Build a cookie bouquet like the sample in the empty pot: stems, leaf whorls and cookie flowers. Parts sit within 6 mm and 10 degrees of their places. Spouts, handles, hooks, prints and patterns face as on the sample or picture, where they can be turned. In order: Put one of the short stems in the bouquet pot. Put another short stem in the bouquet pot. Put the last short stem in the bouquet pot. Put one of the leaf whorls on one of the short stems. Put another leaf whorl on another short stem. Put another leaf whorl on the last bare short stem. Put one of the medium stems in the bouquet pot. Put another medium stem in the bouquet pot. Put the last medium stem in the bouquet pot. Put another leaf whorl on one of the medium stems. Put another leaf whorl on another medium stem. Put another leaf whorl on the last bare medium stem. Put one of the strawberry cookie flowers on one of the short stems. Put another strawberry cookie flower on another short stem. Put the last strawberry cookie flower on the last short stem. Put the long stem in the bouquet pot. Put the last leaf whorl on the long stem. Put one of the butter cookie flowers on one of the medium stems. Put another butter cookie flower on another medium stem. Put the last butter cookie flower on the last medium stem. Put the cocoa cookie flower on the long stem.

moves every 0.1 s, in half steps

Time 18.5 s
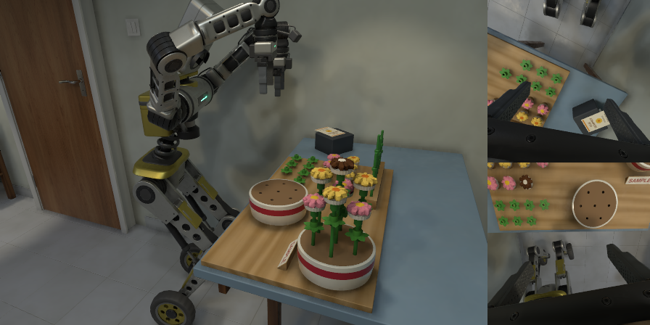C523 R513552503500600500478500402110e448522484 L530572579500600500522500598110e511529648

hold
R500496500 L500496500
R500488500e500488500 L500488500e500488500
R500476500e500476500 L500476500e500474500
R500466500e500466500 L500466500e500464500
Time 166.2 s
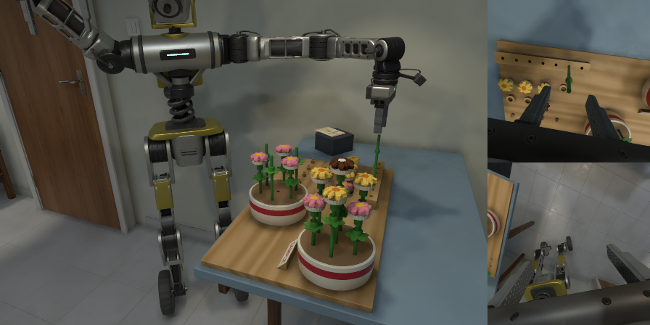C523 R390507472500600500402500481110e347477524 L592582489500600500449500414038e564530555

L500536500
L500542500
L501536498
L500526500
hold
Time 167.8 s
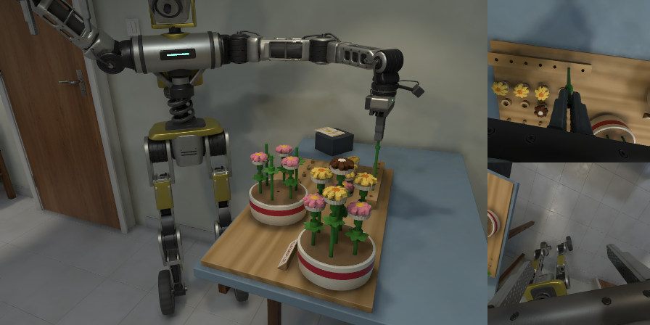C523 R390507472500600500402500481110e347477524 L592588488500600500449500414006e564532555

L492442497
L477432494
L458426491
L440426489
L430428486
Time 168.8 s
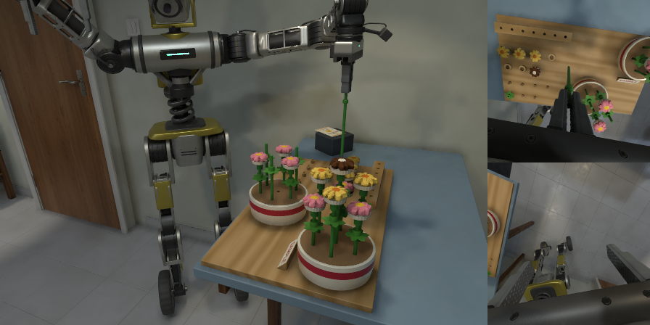C523 R390507472500600500402500481110e347477524 L562551482500600500449500414006e561519550

L416446482e478452478
L413448482e474446478
L410456483e472452477
L407466481e467454473
L407482481e467462473
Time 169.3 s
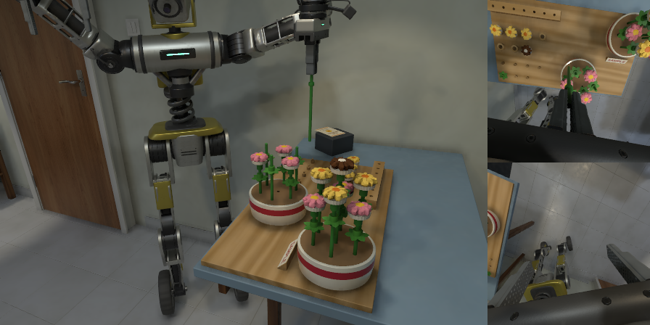C523 R390507472500600500402500481110e347477524 L537538477500600500449501414006e553506544

L407506481e472484469
L419538484
L443570488
L467586492
L485590497
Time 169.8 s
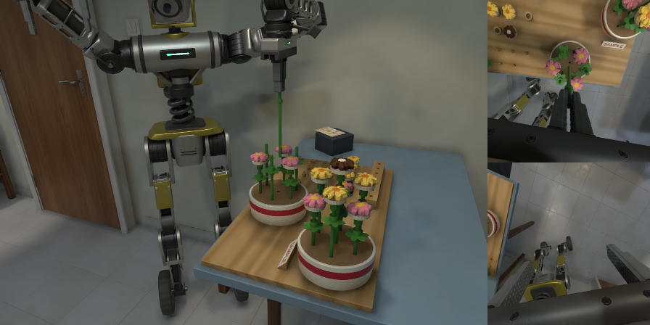C523 R390507472500600500402500481110e347477524 L518550474501600501449501414006e550508537

L496576499
L500552500
L500528500
L500510500
hold
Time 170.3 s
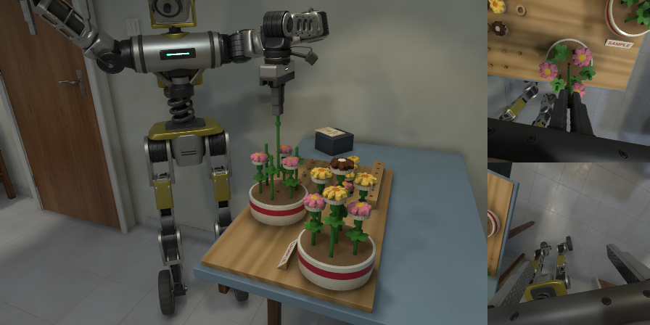C523 R390507472500600500402500481110e347477524 L518563473500600500449500414006e551513537

hold
L500512500
L500526500
L500540500
L500546500
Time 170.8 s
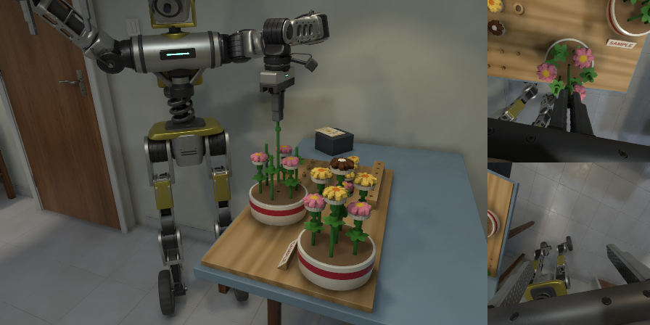C523 R390507472500600500402500481110e347477524 L518568474500600500449500414006e552515537

L500538500
L500524500
L500518500
L500518500
L500526500
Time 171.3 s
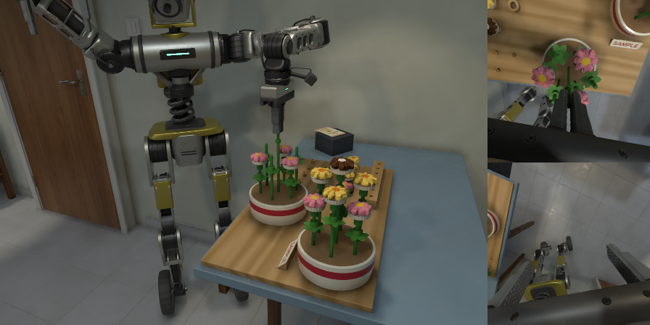C523 R390507472500600500402500481110e347477524 L518576474500600500449500414006e553518536

L500536500e499508497
L500536500
L498526499
L500514500
hold
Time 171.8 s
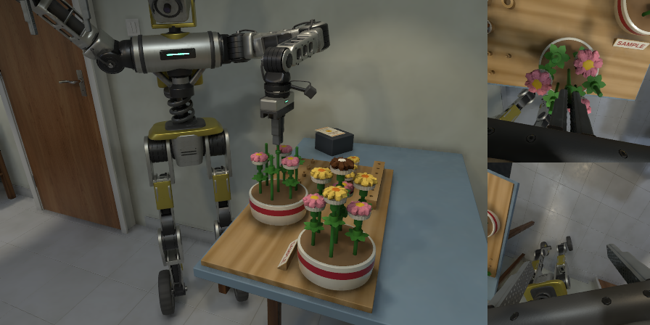C523 R390507472500600500402500481110e347477524 L518583473500600500449500414006e553521536

hold
L500502500500500500521
hold
L500502500
hold
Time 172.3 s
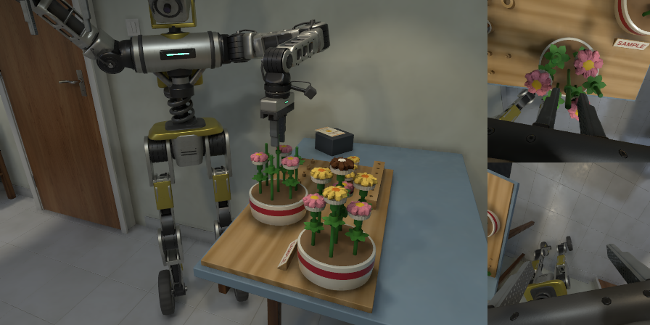C523 R390507472500600500402500481110e347477524 L518584473500600500449500414027e553521536

L500492500
L500478500
L500460500
L500440500
L504446515500502500500
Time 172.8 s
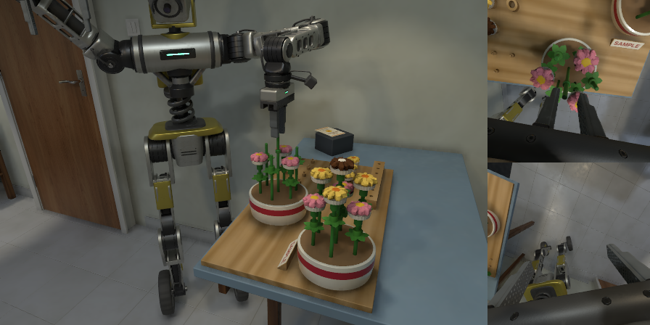C523 R390507472500600500402500481110e347477524 L518575474500600500449500414027e552518537

L513478542500506500500
L520510567500510500500
L525530582500512500500
L527542588500516500500
L526546590500518500500
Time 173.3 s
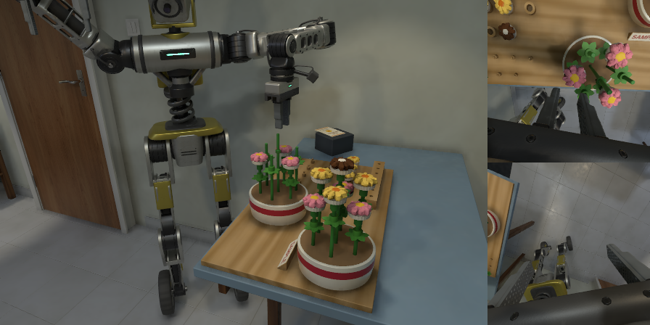C523 R390507472500600500402500481110e347477524 L523578492500600500440500420027e562520553

L525548589502520501500
L526550587502522501500
L526550587500522500500
L524550586500522500500
L524552586503524499500
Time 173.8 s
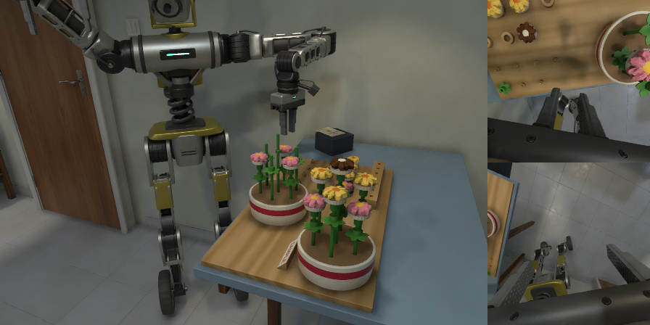C523 R390507472500600500402500481110e347477524 L530591516500600499425499434027e568529578

L525554584503524499500
L525552584500522500500
L524552586500522500500e479516599
L525554584500522500500e473516598
L525556582500522500500e468510594
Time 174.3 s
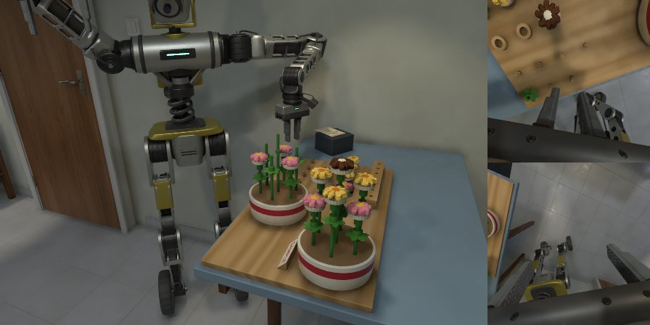C523 R390507472500600500402500481110e347477524 L537606540500600500412500452027e564534605

L523556583500520500500
L523556583500518500500
L524556579501516498500
L523556573501514498500e466488550
L519548558500510500500e479488532
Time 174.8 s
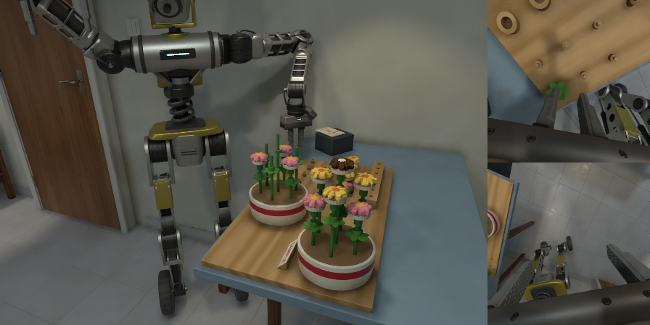C523 R390507472500600500402500481110e347477524 L543622562500600500405500468027e554531624

L510534538500506500500e496480507
L505520518500504500500e506484492
L501508506
hold
hold
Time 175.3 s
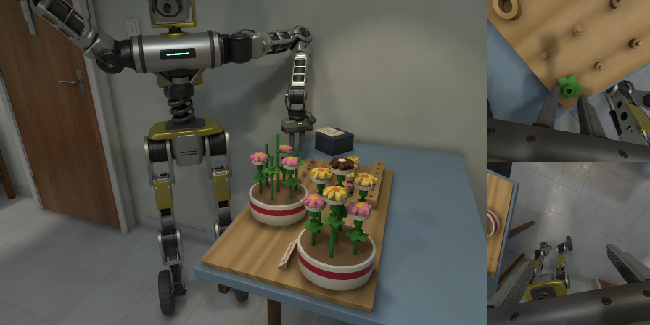C523 R390507472500600500402500481110e347477524 L545628568500600500404500471027e554528624

hold
L501512498e511496483
L501524498e522494464
L501528498e522498464
L501526498e517500471
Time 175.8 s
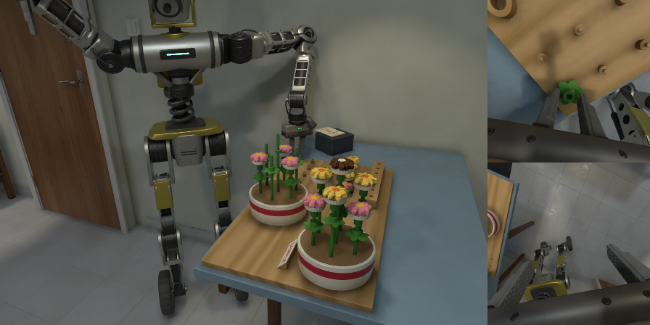C523 R390507472500600500402500481110e347477524 L545633568500600500404500471027e558528619

L500516500
hold
hold
L500498500500500500483
hold
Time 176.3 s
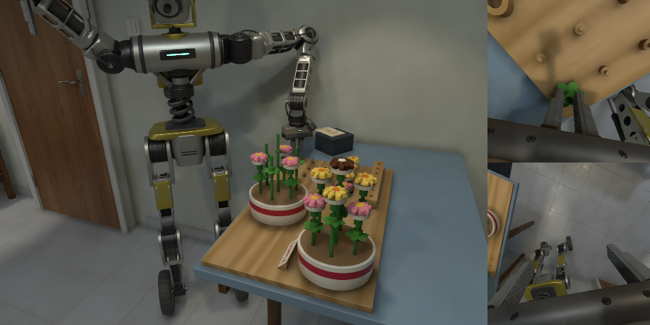C523 R390507472500600500402500481110e347477524 L545634568500600500404500471016e559528617

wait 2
L500498500500500500494
L500486500e497490501
L498472496e495484504
L490454472
L484440446
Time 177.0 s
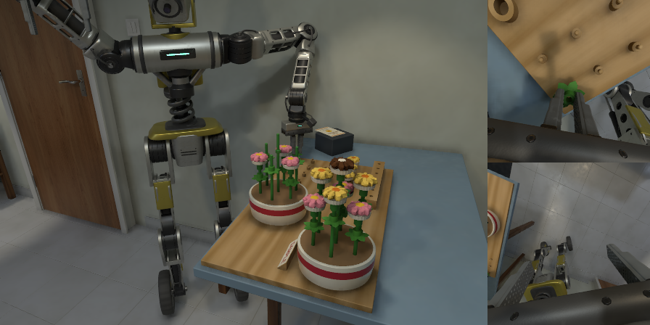C523 R390507472500600500402500481110e347477524 L544627565500600500404500471016e558525618

L479436431
L476436424
L476434421
L474436420
L474438420
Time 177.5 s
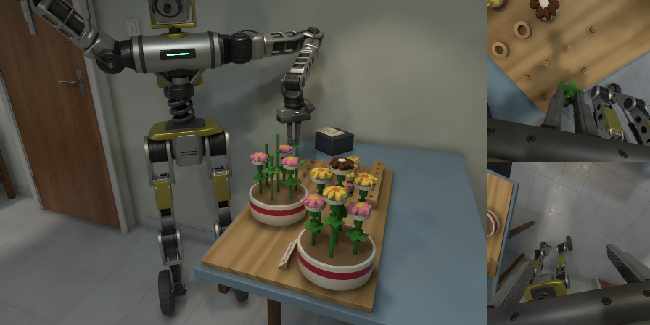C523 R390507472500600500402500481110e347477524 L538609544500600500404500471016e564529607

L477438419
L477438419
L475438418
L474440417
L474440417
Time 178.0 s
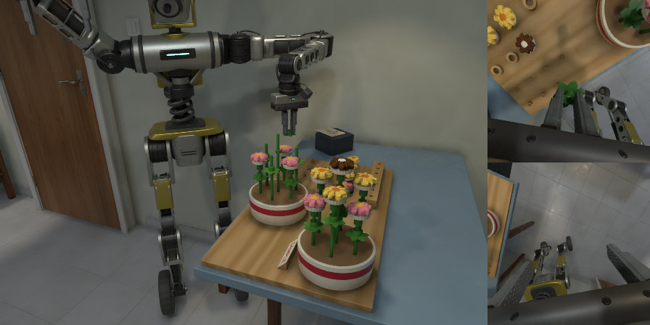C523 R390507472500600500402500481110e347477524 L531592522500600500404500471016e568531583

Re499500502 L475440418e495484407
L475440418
L475440418
L474442417e476472414
L475442416e471470418
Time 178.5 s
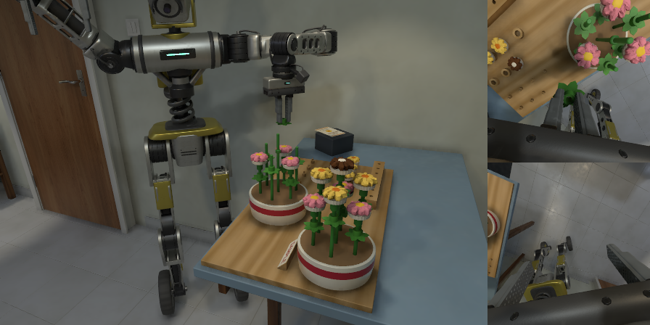C523 R390507472500600500402500481110e347477524 L524575498500600500404500471016e565526558

L477442417e464470421
L476448421
L477454427
L483470443
L490486464
